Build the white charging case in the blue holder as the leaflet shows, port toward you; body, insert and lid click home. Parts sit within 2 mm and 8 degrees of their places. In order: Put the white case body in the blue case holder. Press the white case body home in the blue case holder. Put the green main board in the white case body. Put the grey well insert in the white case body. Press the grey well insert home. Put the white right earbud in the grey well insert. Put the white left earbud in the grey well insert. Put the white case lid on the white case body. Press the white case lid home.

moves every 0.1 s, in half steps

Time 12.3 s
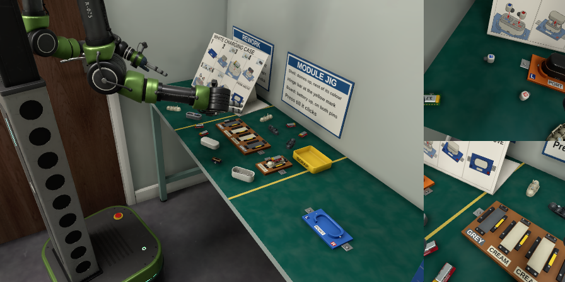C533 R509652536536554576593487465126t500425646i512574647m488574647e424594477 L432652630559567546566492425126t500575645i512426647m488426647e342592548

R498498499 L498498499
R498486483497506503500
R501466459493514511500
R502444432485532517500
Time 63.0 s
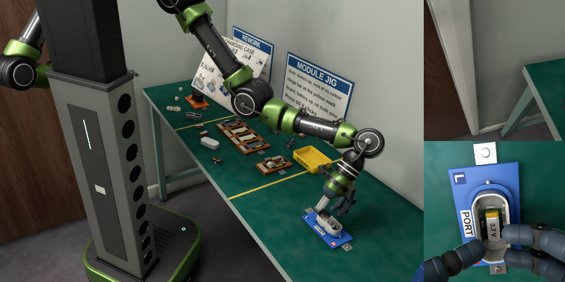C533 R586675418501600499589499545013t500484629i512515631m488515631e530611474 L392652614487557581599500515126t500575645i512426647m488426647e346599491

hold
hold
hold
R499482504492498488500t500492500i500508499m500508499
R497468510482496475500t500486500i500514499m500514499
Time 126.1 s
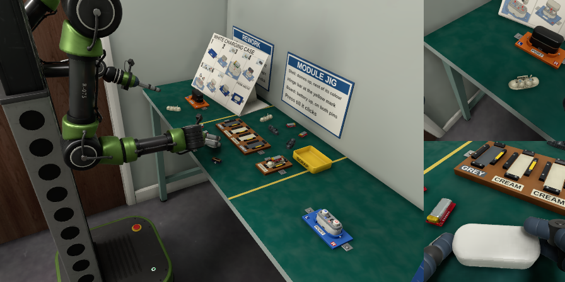C533 R498680525550554567584489447069t500455645i512535642m488546644e409633439 L425652584538557572588500453126t500575645i512426647m488426647e314599513

R542394448496508502500
R570412417494512500500
R591442392490516498500
R604470377484522495500
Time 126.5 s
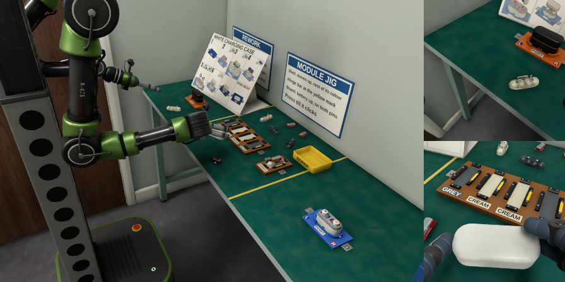C533 R506665514553556563581487443069t500455645i512535642m488546644e409634443 L425652584538557572588500453126t500575645i512426647m488426647e314599513

R608488371480526493500
R608496369474530489500
R608500369471532487500
R608500369471534485500
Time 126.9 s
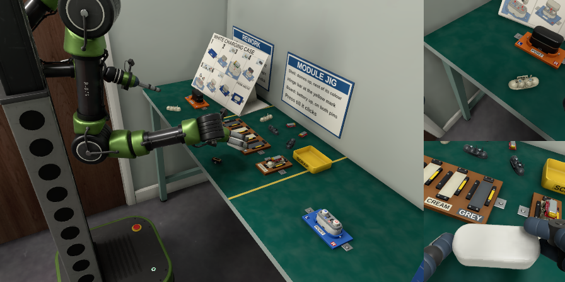C533 R522664496563560550573478435069t500455645i512535642m488546644e415635449 L425652584538557572588500453126t500575645i512426647m488426647e314599513

R610500369475534487500
R610502369482530491500
R612502367490524496500
R612502365502518500500
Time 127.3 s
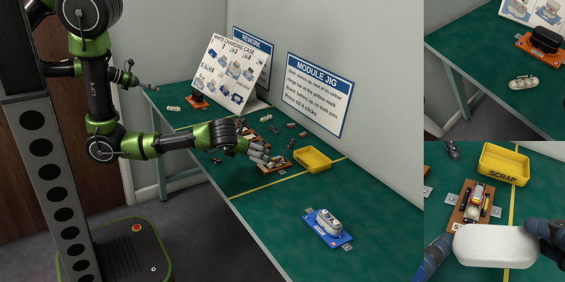C533 R542664472574560530558465427069t500455645i512535642m488546644e426637450 L425652584538557572588500453126t500575645i512426647m488426647e314599513

R612500363514512505500
R610500363524506507500
R611498361528502507500
R611498361530502505500
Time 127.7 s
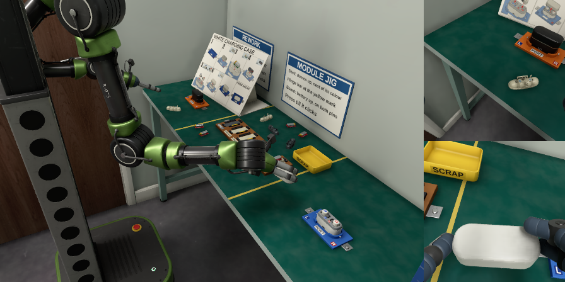C533 R560665450573559533556474421069t500455645i512535642m488546644e447635445 L425652584538557572588500453126t500575645i512426647m488426647e314599513

R611498363526502503500
R608500365522504501500
R602504373514504501500
R585516394508506500500
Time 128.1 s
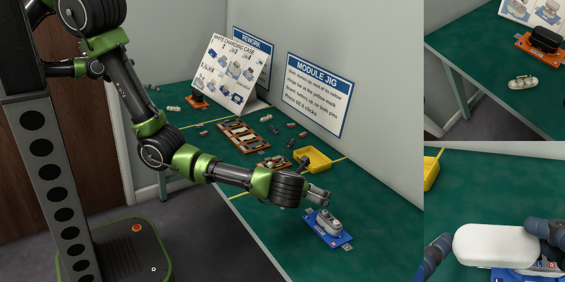C533 R578665429573555540555486418069t500455645i512535642m488546644e470626431 L425652584538557572588500453126t500575645i512426647m488426647e314599513

R562526419
R534526454502504500500
hold
hold
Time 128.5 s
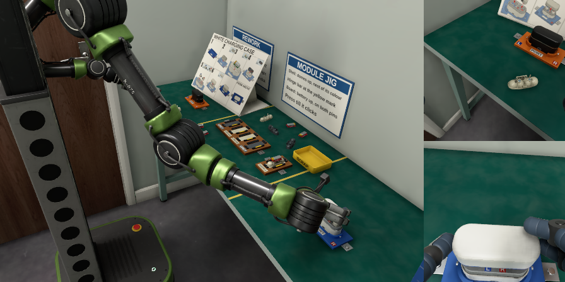C533 R586669418574554540554488417069t500455645i512535642m488546644e480618422 L425652584538557572588500453126t500575645i512426647m488426647e314599513

R500500500
hold
hold
hold
hold
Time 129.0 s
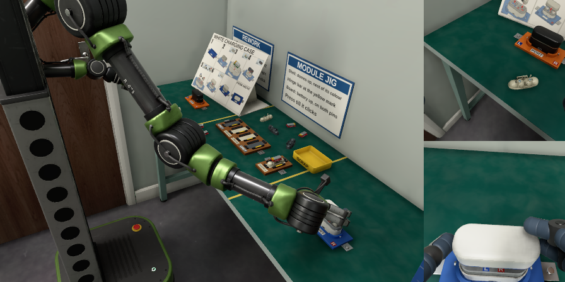C533 R586669418574554539554488416069t500455645i512535642m488546644e481617422 L425652584538557572588500453126t500575645i512426647m488426647e314599513

hold
R496496502
hold
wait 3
R496502500
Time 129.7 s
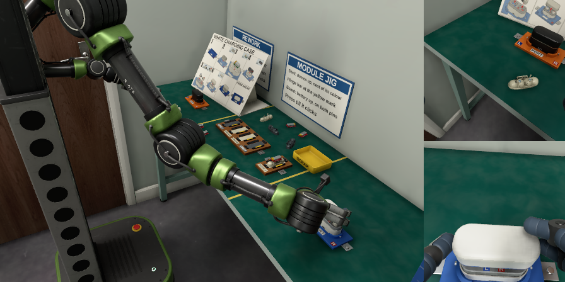C533 R586669418574554539554488416069t500455645i512535642m488546644e480618422 L425652584538557572588500453126t500575645i512426647m488426647e314599513

R494506500
R492508500
R494510500
R496510500
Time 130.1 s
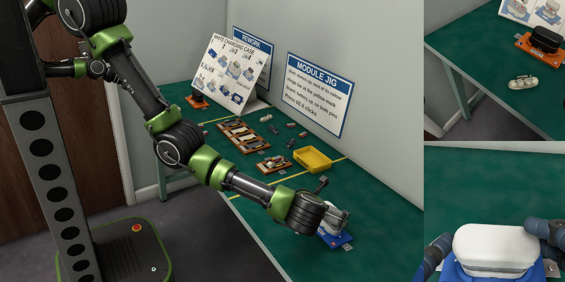C533 R585670418574555539554488416069t500455645i512535642m488546644e480618422 L425652584538557572588500453126t500575645i512426647m488426647e314599513

R498512500
R498512500
R498512502
R498510502
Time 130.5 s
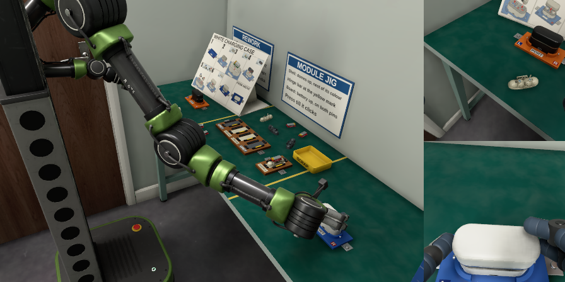C533 R585673418574554539554488416069t500455645i512535642m488546644e481617422 L425652584538557572588500453126t500575645i512426647m488426647e314599513

R498512502
R498512500
R500510500
R498508500
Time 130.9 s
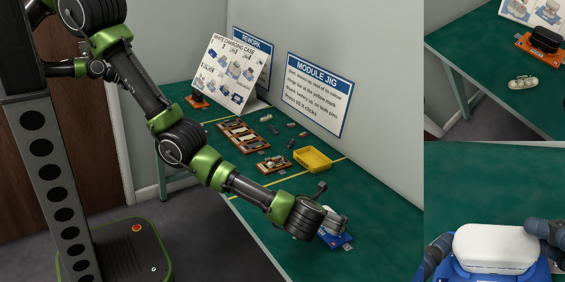C533 R585675418574554539554488416069t500455645i512535642m488546644e481617422 L425652584538557572588500453126t500575645i512426647m488426647e314599513

hold
R498500502
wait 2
Rt500504500m500494500
R498498502t500500501m500500501
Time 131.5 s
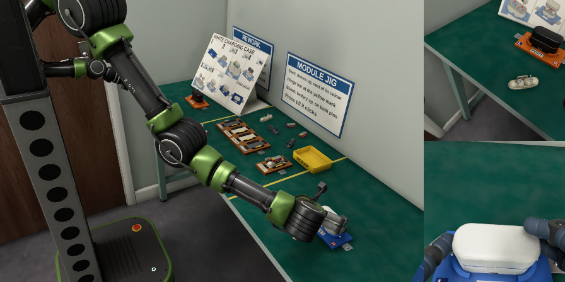C533 R585675418574554540554488416069t500455645i512535642m488547644e482616421 L425652584538557572588500453126t500575645i512426647m488426647e314599513

Rt500498500i500502502m500502502
Rt500497500i500503505m500502502
Rt500496500i500504505m500503502
Rt500495500i500509503m500504501
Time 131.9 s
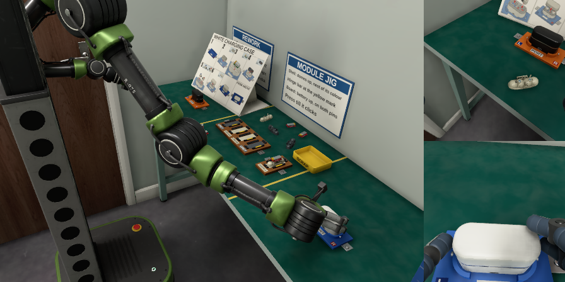C533 R585675418574555539554488416077t500451646i512539647m488551646e482617421 L425652584538557572588500453126t500575645i512426647m488426647e314599513

Rt500497500i500510501m500502501
Rt500498500i500509500
Ri500506499m500499500
Rm500498500
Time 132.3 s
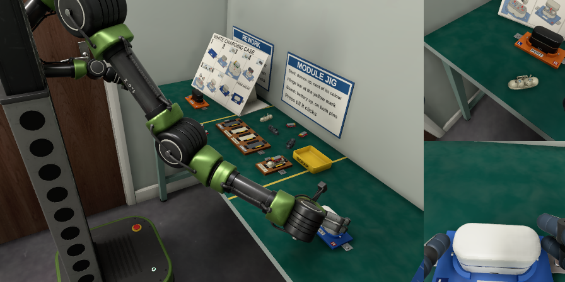C533 R585675418574555539554488416084t500449646i512548647m488552647e482617421 L425652584538557572588500453126t500575645i512426647m488426647e314599513

R498492500
R498484500i500501500
R500478502i500501500
R502474502
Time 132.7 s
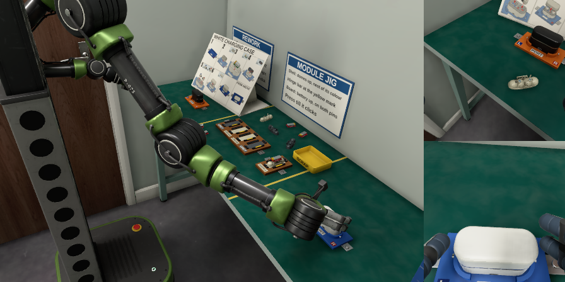C533 R585673418574555539554488416084t500449646i512550647m488551647e481617422 L425652584538557572588500453126t500575645i512426647m488426647e314599513

R504478502500500498500
R506484502498500498500
R506492504t500508498i500491496m500492498
R508494504496502498500t500512493i500488492m500488493
